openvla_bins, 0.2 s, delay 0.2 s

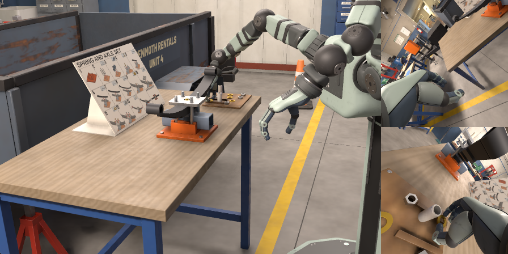R 85 -112 1998, 2 94 33, -58 28 -77, 11, tips 14 21 91, 15 54 92, 5 37 62, -8 34 55. L 216 15 1090, 3 94 34, 99 1 -10, 40, tips 37 -22 103, 17 -75 105, 6 -75 107, -11 -74 102. Base. Camera 1388, -3 -94 -34

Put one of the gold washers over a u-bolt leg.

128 125 127 128 128 128 0 128 128 128 128 128 128 128 128 127 128 128 127 128 128 128 128 128 128 126 128 128 128 128 128 128 128 128 128 128 128 128 128 128 128
